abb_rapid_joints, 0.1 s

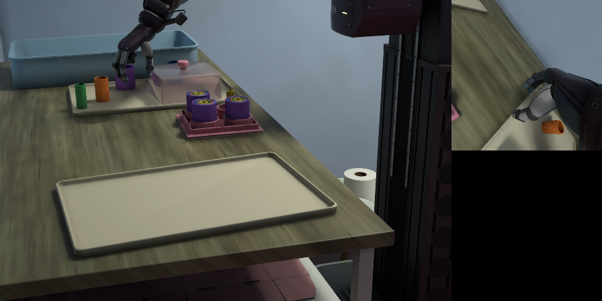R joints 82 44 -92 98 58 -54 46, 575 -119 99, 1 1 -100, 95 31 1, 47, tips 13 9 105, 20 69 105, 5 68 106, -8 34 56, -18 33 50. Torso joints 630. Base. Camera 749 1438 475, -23 -91 -34, -97 25 -2
MoveAbsJ [82.4,43.8,-91.9,97.6,57.7,-54.5,45.8], vmax, fine, tool0;
g_MoveTo 47.3;
Set_thumb [12.8,8.7,104.8];
Set_index [19.9,68.9,105.4];
Set_middle [4.8,68.4,105.6];
Set_ring [-8.0,33.7,55.6];
Set_little [-17.9,33.0,50.2];
Set_torso [630.4];
Set_base [0.0,0.0,0.0];

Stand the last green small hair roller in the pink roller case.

MoveAbsJ [82.3,40.2,-90.3,82.4,59.8,-54.3,44.3], vmax, fine, tool0;
g_MoveTo 43.5;
Set_thumb [12.8,10.7,104.8];
Set_index [19.9,67.9,105.4];
Set_middle [4.8,67.4,105.6];
Set_ring [-9.0,33.7,55.6];
Set_little [-17.9,32.0,50.2];
Set_base [-0.1,0.0,0.0];
